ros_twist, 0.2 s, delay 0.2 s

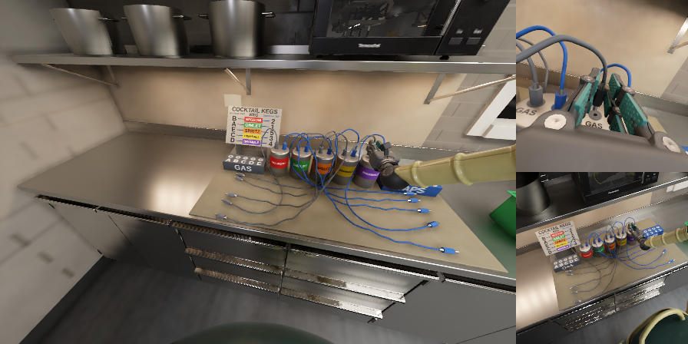R 897 -421 229, 100 -7 0, -7 -100 -2, 18. Base. Camera 137 10 603, 80 10 -60, 13 -99 0

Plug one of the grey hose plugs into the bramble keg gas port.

twist: {linear: {x: 0.000, y: 0.000, z: 0.000}, angular: {x: 0.00, y: 0.00, z: 0.00}}
gripper: {position: 0.000}
cmd_vel: {linear: {x: 0.000, y: 0.000}, angular: {z: 0.00}}
